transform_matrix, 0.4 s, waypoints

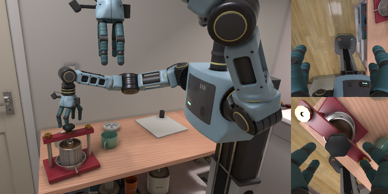R 608 -274 1053, 1 0 -100, -49 -87 0, 81, tips 19 -49 131, 19 48 131, -19 48 131, -19 -48 131. L 457 123 1414, 0 0 -100, 0 -100 0, 112, tips 19 66 131, 19 -66 131, -19 -66 131, -19 66 131. Base. Camera 505 669 1490, -25 -91 -32, -97 24 5
right matrix: 0.869 -0.495 0.006 0.608 -0.495 -0.869 0.001 -0.274 0.004 -0.004 -1.000 1.053; gripper: 0.081; thumb: 0.019 -0.049 0.131; index: 0.019 0.048 0.131; middle: -0.019 0.048 0.131; ring: -0.019 -0.048 0.131
left matrix: 1.000 0.001 -0.003 0.457 0.001 -1.000 0.001 0.123 -0.003 -0.001 -1.000 1.414; gripper: 0.112; thumb: 0.019 0.066 0.131; index: 0.019 -0.066 0.131; middle: -0.019 -0.066 0.131; ring: -0.019 0.066 0.131
base: 0.000 0.000 0.000

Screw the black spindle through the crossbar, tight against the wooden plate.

right matrix: 1.000 0.014 0.004 0.529 0.014 -1.000 0.000 -0.269 0.004 0.000 -1.000 1.115; index: 0.019 0.049 0.131
left matrix: 1.000 0.001 -0.003 0.456 0.001 -1.000 0.001 0.123 -0.003 -0.001 -1.000 1.414
